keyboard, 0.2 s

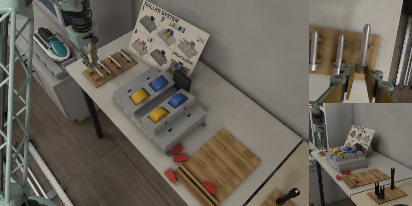R -306 1007 943, -1 100 2, -75 1 -67, 24. Camera 1092, 2 82 57, 100 -2 0

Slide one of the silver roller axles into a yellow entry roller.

> d41 r23 s26 i1 j3 x10
